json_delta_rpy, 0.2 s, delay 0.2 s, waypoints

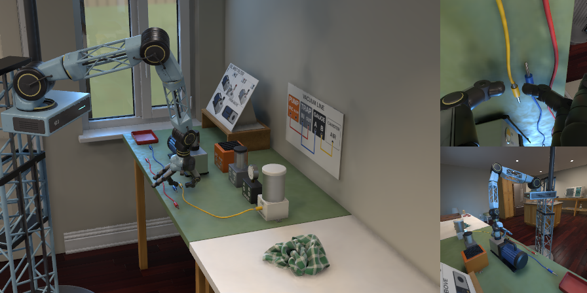R 533 366 19, -13 18 -97, -96 -27 8, 29, tips 0 -27 158, 30 125 157, 0 25 160, -30 125 157. Base. Camera 1468 -2114 1218, -27 89 -36, 96 29 0

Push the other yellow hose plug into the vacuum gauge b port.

{"arm": {"position": {"x": -1.0, "y": 2.3, "z": -5.8}, "rotation": {"roll": 0.0, "pitch": -0.2, "yaw": -0.2}, "thumb": {"thumb_x": 0.0, "thumb_y": 0.1, "thumb_z": 0.0}, "index": {"index_x": 0.0, "index_y": 0.0, "index_z": 0.2}, "middle": {"middle_x": 0.0, "middle_y": -1.4, "middle_z": -0.2}, "ring": {"ring_x": 0.0, "ring_y": 0.1, "ring_z": -0.1}}, "base": {"forward": 0.2, "left": 0.0, "turn_left": 0.0}}
